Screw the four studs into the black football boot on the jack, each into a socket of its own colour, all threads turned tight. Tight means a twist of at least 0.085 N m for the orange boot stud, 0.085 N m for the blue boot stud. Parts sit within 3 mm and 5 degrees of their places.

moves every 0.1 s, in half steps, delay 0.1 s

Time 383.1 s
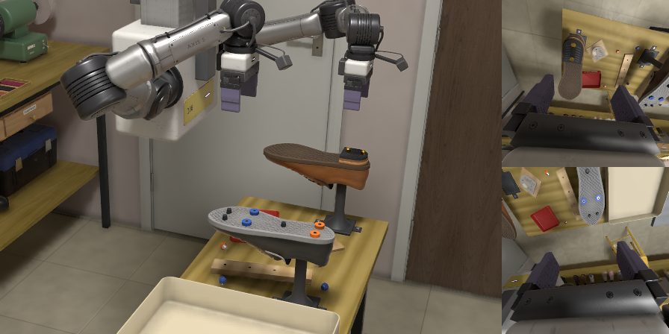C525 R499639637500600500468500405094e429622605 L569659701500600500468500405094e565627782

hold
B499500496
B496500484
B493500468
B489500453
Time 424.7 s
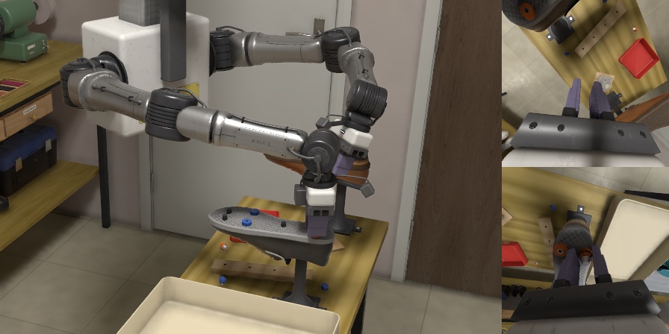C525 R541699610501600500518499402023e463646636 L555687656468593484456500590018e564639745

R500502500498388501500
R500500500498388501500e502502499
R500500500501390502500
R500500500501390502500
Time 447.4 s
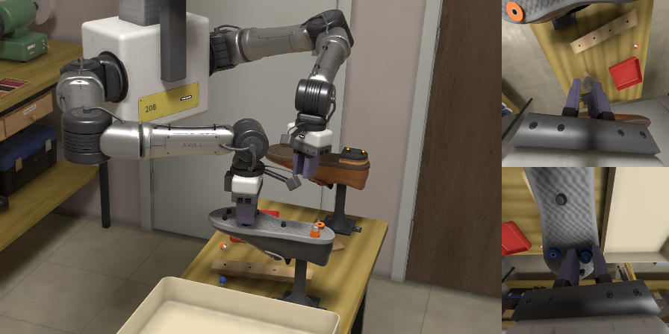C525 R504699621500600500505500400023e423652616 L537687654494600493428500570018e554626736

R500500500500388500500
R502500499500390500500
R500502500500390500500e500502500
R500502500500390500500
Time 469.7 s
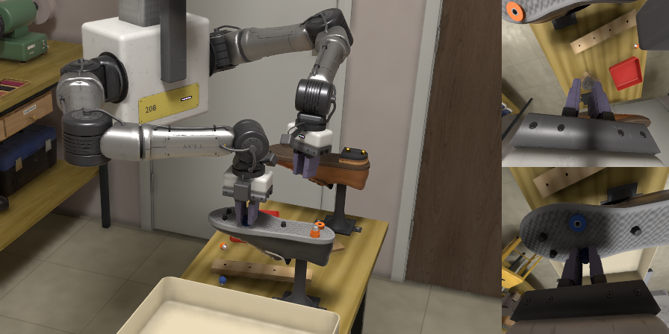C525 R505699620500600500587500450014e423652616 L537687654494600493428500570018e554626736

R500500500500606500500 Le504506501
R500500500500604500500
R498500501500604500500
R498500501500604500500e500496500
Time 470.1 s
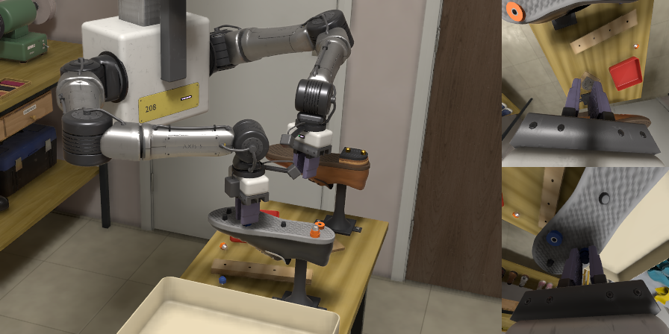C525 R505699620500600500525500403014e423652616 L537687654494600493428500570018e554626736

R498500501500604500500
R498500501500604500500
R498500501500606500500e498492501
R498500501500606500500
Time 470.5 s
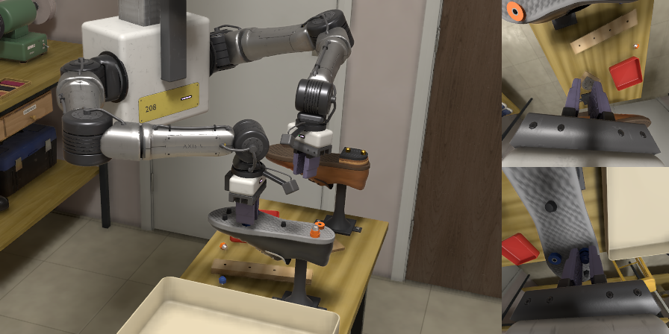C525 R505699620500600499458500409014e423652616 L537687654494600493428500570018e554626736

R498500501500604500500
R498500501500604500500
R498500501500604500500e500494500
R498500501500604500500
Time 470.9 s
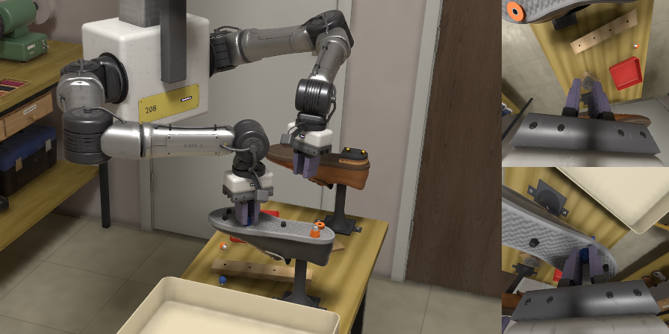C525 R504700620500600499403500475014e423650616 L537687654494600493428500570018e554626736

R498500501500604500500
R498500501500606500500
R501500502500602500500e498494501
R501500502500588500500
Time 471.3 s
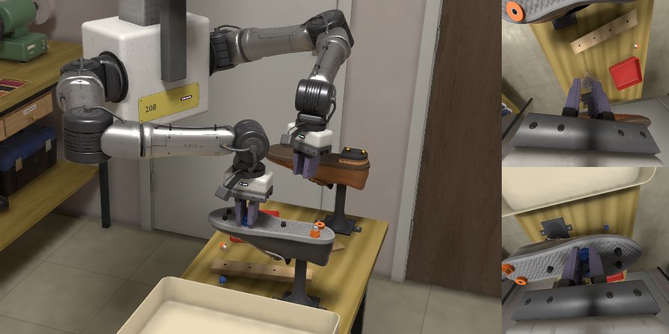C525 R504700620500600500413500550014e423650616 L537687654494600493428500570018e554626736

R500500500500572500500
R500500500500554500500
R500500500500538500500
R500500500500522500500
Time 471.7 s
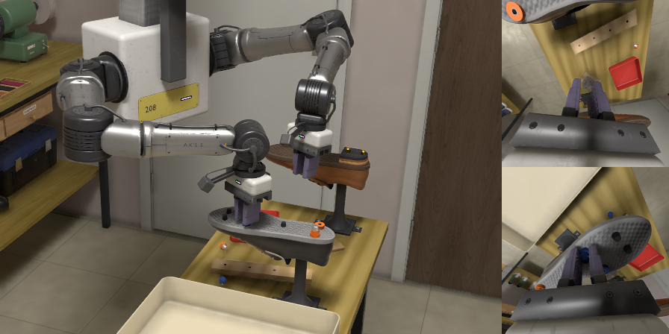C525 R505700620500600500441500581015e423650616 L537687654494600493428500570018e554626736

hold
hold
R498500501500502500510 L500500500500500500506
R498500501500502500509
hold
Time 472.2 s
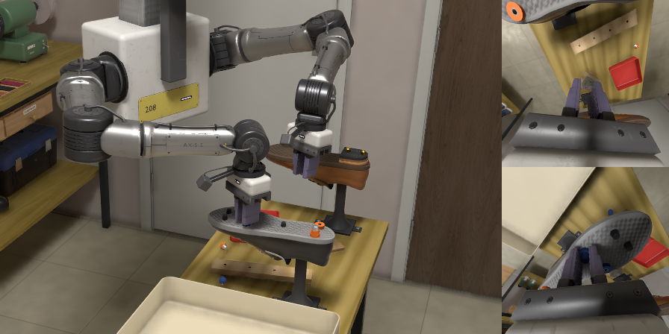C525 R504700620500600500443500582015e423650616 L537687654494600493428500570018e554626736

hold
R500496500 L498502501
R502484499 L491508506500492500500
R502472499502498499500 L479520514502484499500
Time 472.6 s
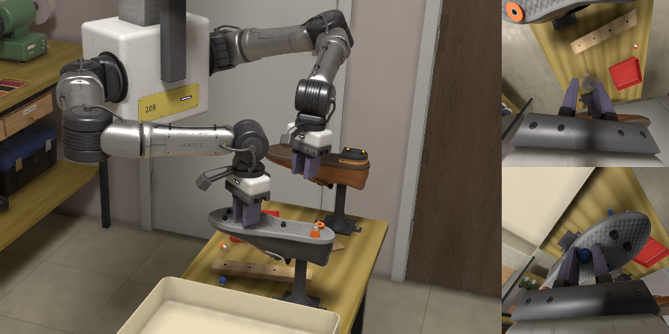C525 R504699620499600500444500583024e423649616 L536687654494600493428500569024e555626736

R501466504510484497500e498484501 L459538524504472501500
R502466508518468497500 L442552530504460501500
R506468513524458496500 L433560537504452501500e490490492
R509468516525456493504 L430564540504450501500e484490486
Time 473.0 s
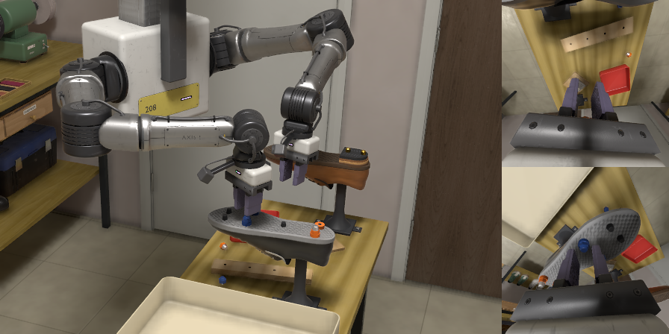C525 R505692621500600509431494572024e423648616 L526696659495600495413499549024e553625735

R510468520526456489500 L430566540504450501500e480494480
R510470520525456487500 L430566540504450501500e476498473
R510472522525456485500 L432566539504448499500e471498469
R513472524527456484500 L432566539504448499500e465500464
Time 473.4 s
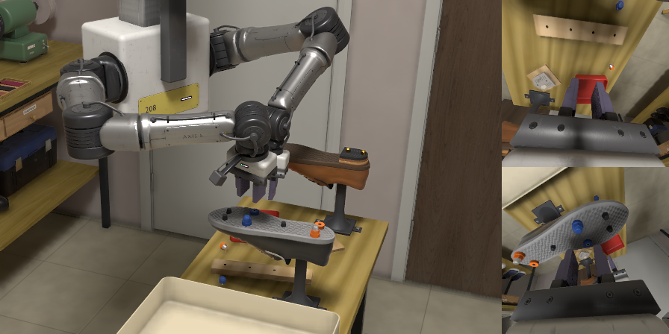C525 R507685626502596529411489544028e425649616 L511711668497600496401498514024e548624730

R513472525526456483500 L434568541504448499500e460506459
R514472527525458479500 L436570540504448499500e455512454
R514474527525460477500 L438572538504450499500e463532456
R513476525524462475500 L439572535504452499500e477550463
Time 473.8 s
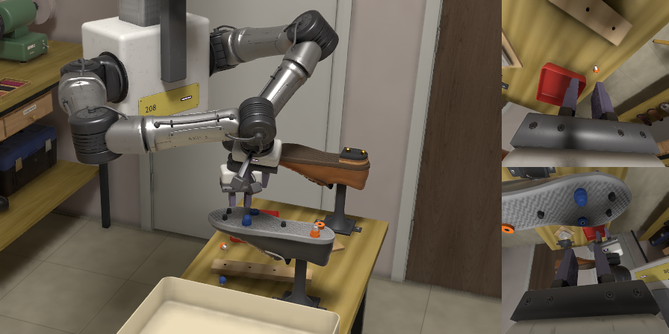C525 R510679632503588548401498511028e428652617 L497726677500600499403499475024e539628720

R514476527524462473500 L450566530502456499500e493564473
R514476527523464471500 L463556524502464499500e507570486
R513478524522470473500 L479540514500476500500e511560495
R511482518517476479500 L489526507500488500500e508542498
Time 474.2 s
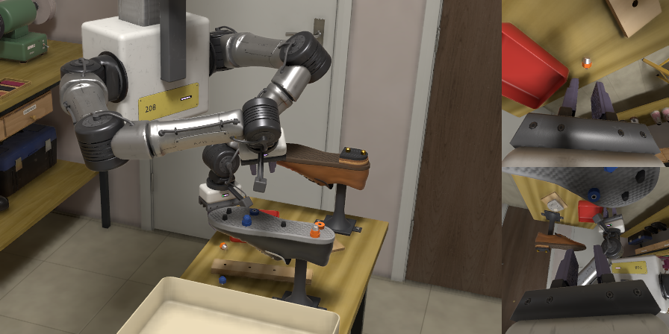C525 R513673637505577564403519485028e432656618 L487740683500600501415500448024e539641716

R508488512512484484500 L498512501
R504492507508490490500 L500504500
R501496504
hold
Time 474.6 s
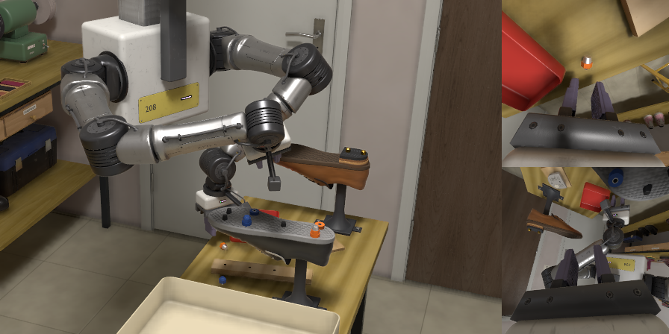C525 R514671640505571570408531476028e433658618 L486742683500600500416500445024e540644716

hold
hold
L501504498500494500490
L503510497500486500500
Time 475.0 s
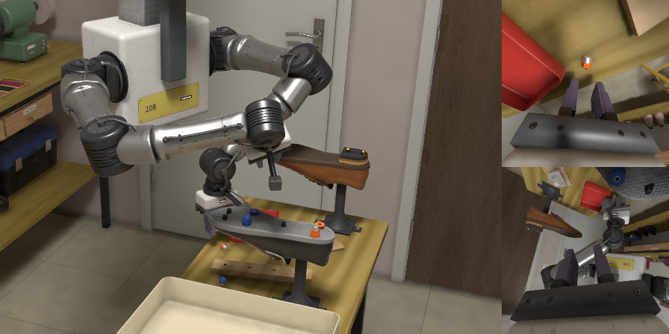C525 R514671640505571570408531476028e433658618 L486743683500600500417500444024e540644716

L503520497500484500500
L503528497500486500500
L501534498500492500500e507540502
L499532498e514550507
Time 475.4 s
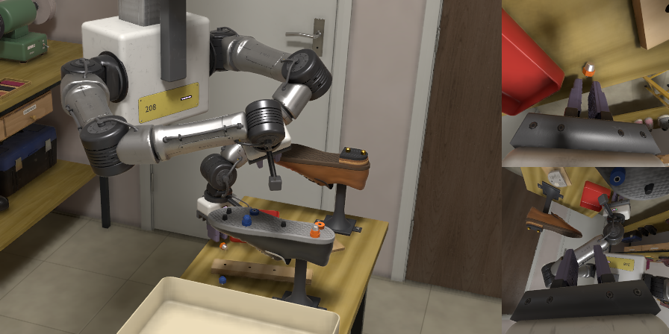C525 R514671640505571570408531476028e433658618 L487748683500600501423500436014e540650716

L500518500
L502506499
hold
L500500500500500500486
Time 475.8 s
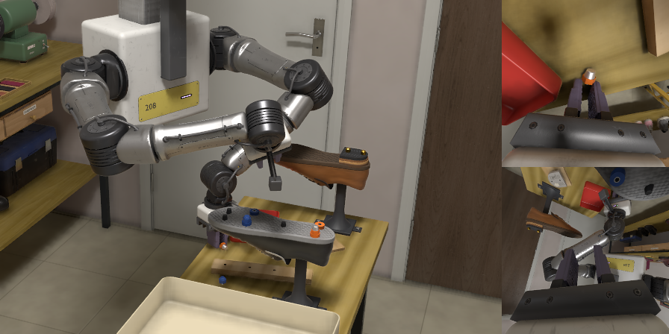C525 R514671640505571570408531476028e433657618 L487751682500600500423500436014e541654717

hold
hold
hold
hold
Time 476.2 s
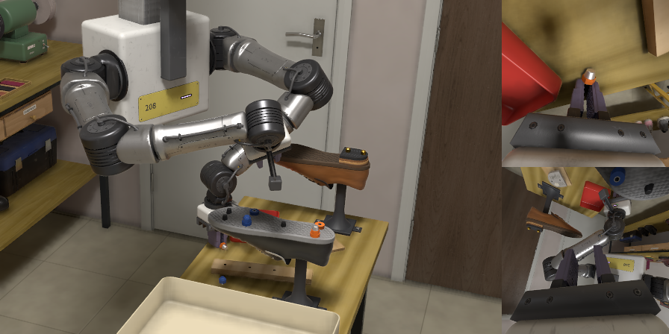C525 R514671640505571570408531476028e433657618 L487751682500600500423500436004e541654717

hold
hold
hold
R501500502498492492500 L500488500498500501500
R501502504498482484500 L499472498494502500500
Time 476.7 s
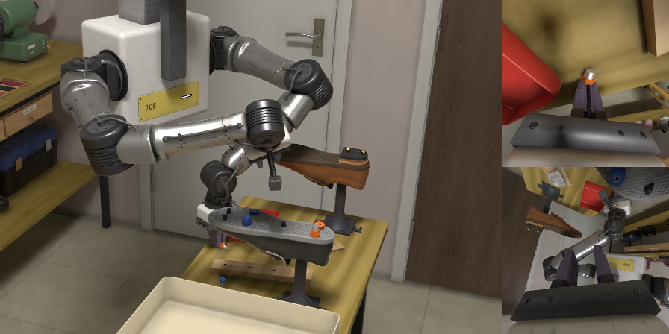C525 R514671640505571570409532474028e433657618 L487750682500600500423500436003e542653717

R502504506495470472500 L498450492485510498500
R503504505493458460500 L496434486477518498500
R502504508492450455500 L504426476470522498500e513438517
R502506508492446455500 L516426469468522496500e517438524
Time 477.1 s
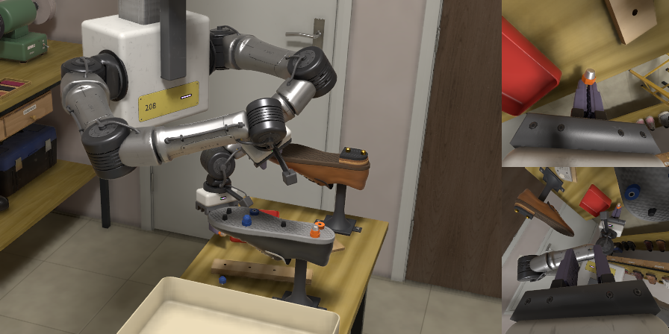C525 R514672641504573568432552448028e434660619 L487737679501599484416492446003e544643720

R502504508491444453500 L527428464467522494500e520444530
R502504508491444453500 L534430464469522494500
R502504508492444455500 L536432463469522492500
R502506508492444456500 L538434463468520490500
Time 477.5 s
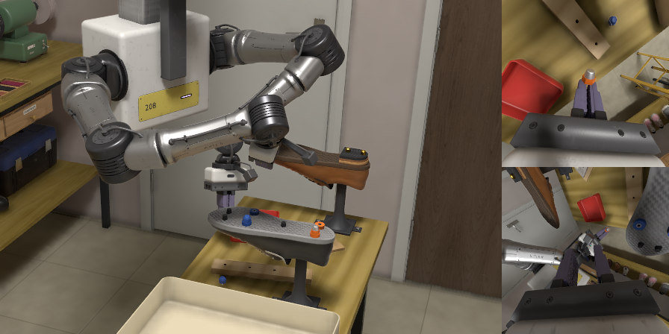C525 R515672643503576565474563427028e436662620 L493723673500593463409485461003e548634725

R503506510494444456500 L540432462468520490500e523464539
R500508508494444456500 L541434462468520488500e524466541
R500506508492442456500e502504501 L544434463467518486500e524474541
R502506508492442456500e499488498 L544434465469518486500
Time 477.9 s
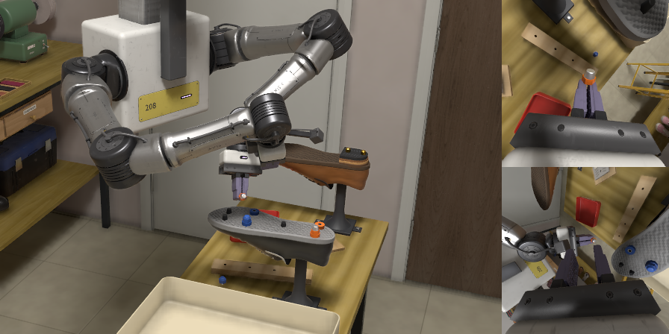C525 R515674645501579561534557426028e438665621 L503707663501580439403487481003e554625736

R502506506495442458500e498490499 L544434465469518486500
R499506504495442460500 L543436466469516484500
R500506506494448464500e502502501 L537446469473512484500
R502506506497458472500e498490499 L531456475478510487500
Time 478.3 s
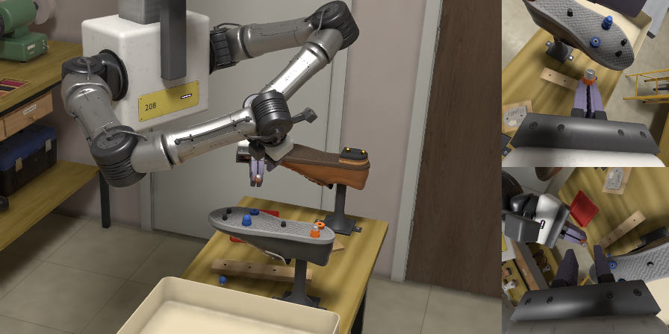C525 R515676646500581559577538448028e438664621 L512693656501564423400496495003e559622744

R501502502497472480500 L522468482483506492500
R500502500499484488500 L514480490491504496500
R500502500498492494500 L507492496496502499500
hold
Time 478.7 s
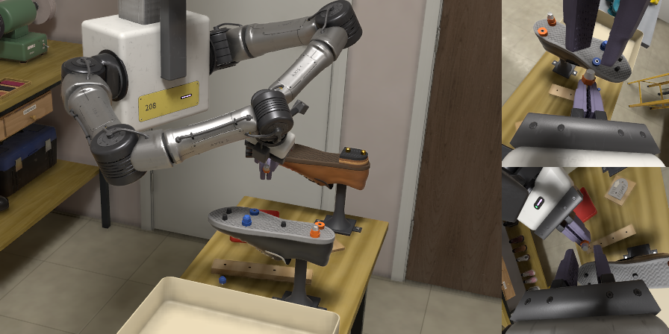C525 R515676646500582557587528460028e438664621 L515688654501558418400500499003e561623747

hold
hold
hold
R500508506502508506500
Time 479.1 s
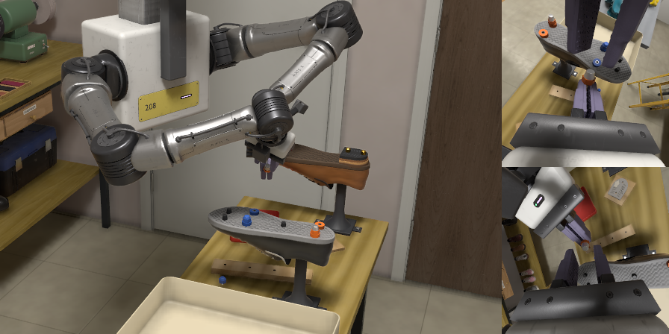C525 R515676646500582557587528460028e438663621 L515688654501557418400500499003e561623747

R499516513501514510500
R500522515499516513500
R500524516499516513500
R500524516
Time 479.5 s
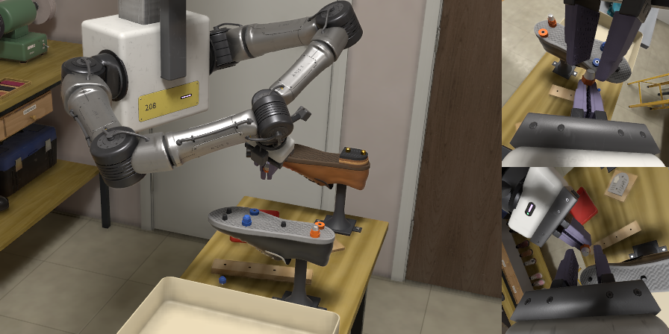C525 R515680650499582557579536450028e437665621 L515688654501558418400500499003e561623747

R500520515501504502500
R498512509
hold
hold
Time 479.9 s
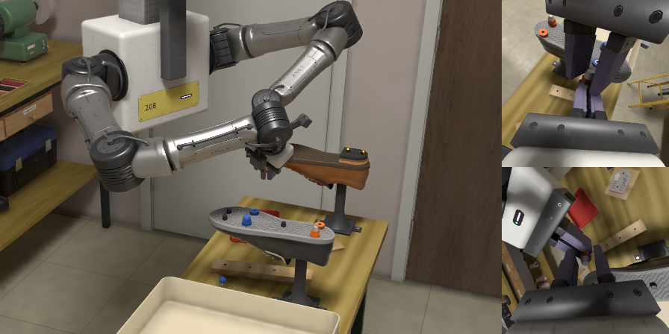C525 R515683652499582557578536449028e437667621 L515688654501557418400500499003e561623747

R500500500500500500472
R500500500
hold
hold
hold
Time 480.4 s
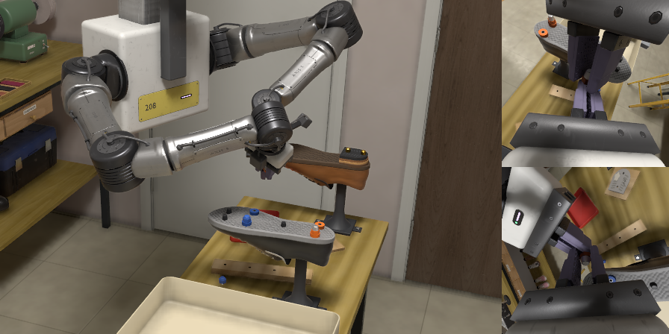C525 R515683652499582557578536449016e437667621 L515688654501557418400500499003e561623747

hold
hold
hold
L500500500499500498515
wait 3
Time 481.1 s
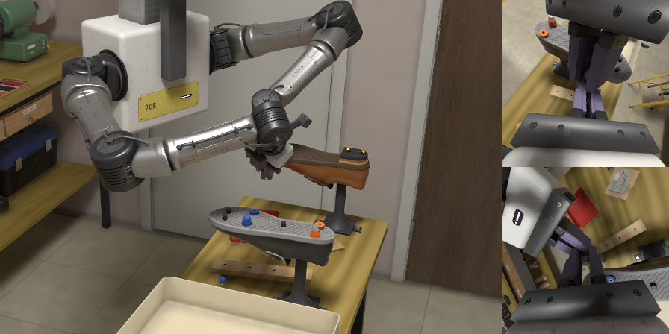C525 R515683652499582557578536449014e437667621 L515688654501557418400500499013e561623747

hold
hold
R501496496498496499500 L499502502502500501500
R501488489494490493500 L499508504506500500500
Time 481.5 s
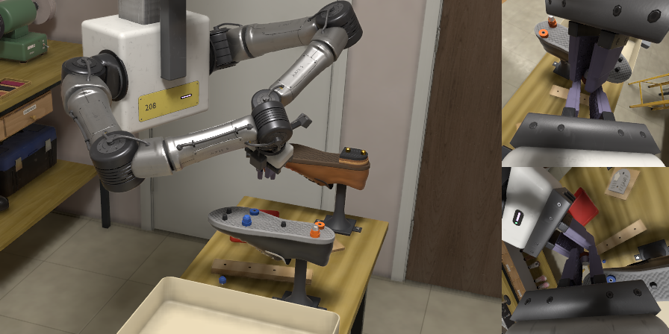C525 R515683651499582557579536450014e437667621 L515688654501558418400500499018e561623747

R506480478488480487500e508476500 L501516510513500501500
R516474460482468480500e519464503 L500524516521500501500
R530478449477460477500 L499524525527500499500
R541492443475456478500e535458513 L498520532529500498500
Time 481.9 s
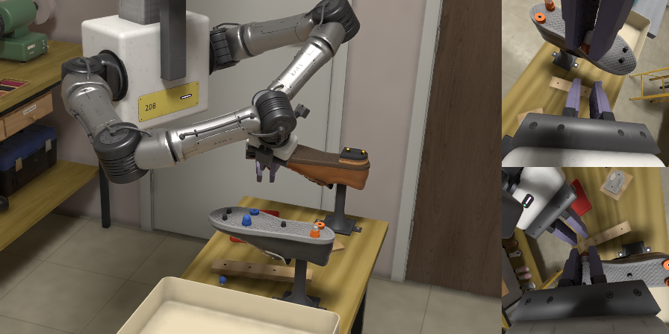C525 R518679645499588548590522462014e439663621 L515692657501567426400500499018e559619746

R547506446473452478500e540454516 L497512536531500500500
R552516447474450480500e543468522 L493502537531500500500e458440497
R553526450473450483500e549484526 L493494537529500500500e466452503
R554530454473450484500e547490529 L493488537529498500500e477462508
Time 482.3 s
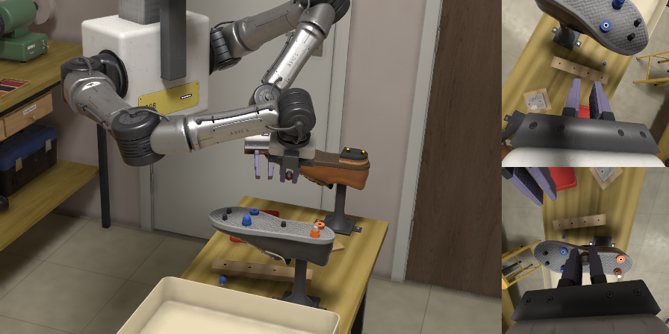C525 R529681632499596528600502499014e451654627 L514694665501583444400500499018e549605744

R552534455474450486500e548492531 L492482533531498500500e488476509
R550538455472448489500e546496533 L491478529532500502500e505496511
R545538461475452492500e542498532 L492478525528502503500e511504511
R538536471478460496500 L494480522523500502500e506502507
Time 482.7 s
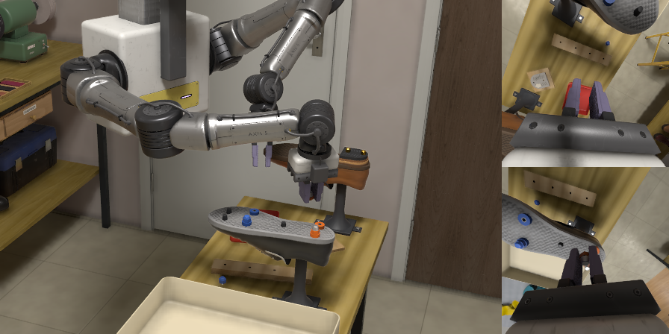C525 R540689622499600509593497537014e461653634 L512689672500593464400500499018e548602747

R525532479482468496500 L494486516519500501500
R511524489489478499500 L494490510512500499500
R505514495494490500500 L497496505506500500500
R502506499498496499500
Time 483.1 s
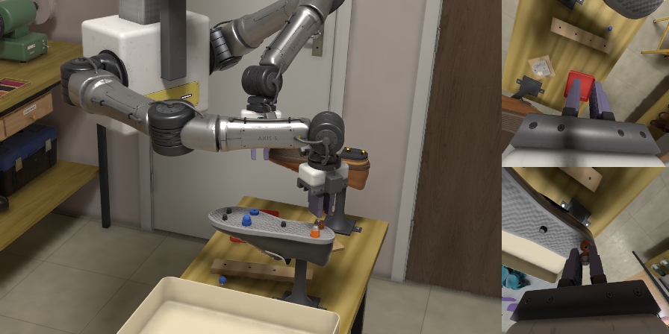C525 R543694619500600500585500552014e464654637 L511687674500596473400500499018e548602747

hold
hold
hold
R500502500
R501506498
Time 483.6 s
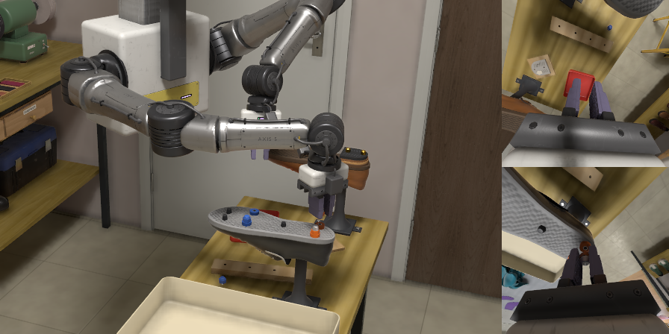C525 R544694620500600500585500553014e464654636 L511687674500596473400500499018e549602747

R501510498
R500512500
R500510500
R499510498
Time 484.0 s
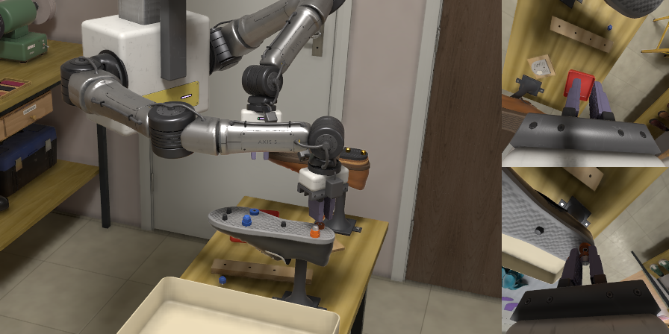C525 R544696619500600500585500553014e464655636 L511687674500596473400500499018e549602747

R500510500
R501512502
R501512502
R499510502
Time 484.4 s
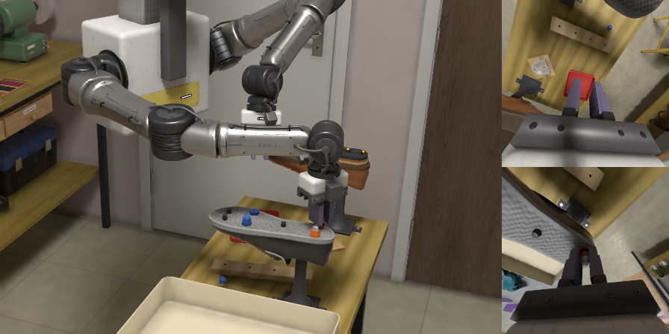C525 R544699619500600500585500552014e464656636 L511687674500596473400500499018e549602747

R499510504
R499514504
R499516502
R499502502
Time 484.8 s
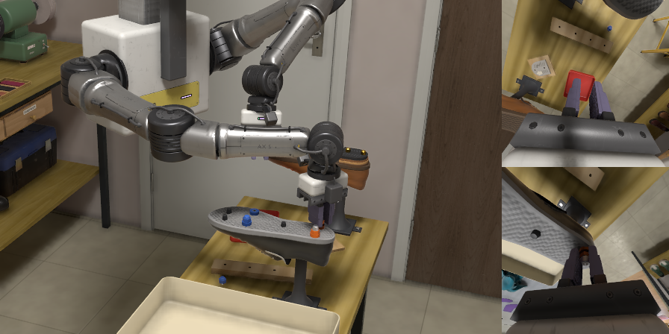C525 R544699619500600500585500552014e464657636 L511687674500596473400500499018e549602747

hold
hold
hold
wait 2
R499502504500546500500
